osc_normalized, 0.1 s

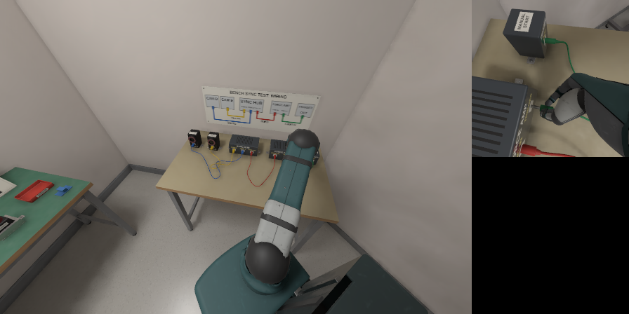R 453 -568 47, 73 -8 -68, -64 -41 -65, 2, tips 15 35 124, 16 58 125, 7 45 63. Base. Head -32 44. Camera 9 129 810, 60 -38 -70, -54 -84 0

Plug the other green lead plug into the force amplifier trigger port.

[0.007, -0.003, 0.000, 0.000, 0.000, 0.000, 1.00, 0.000, 0.000, 0.000, 0.000, 0.000, 0.000, 0.000, 0.000, 0.000, 0.000, 0.000, 0.000, 0.000, 0.000]
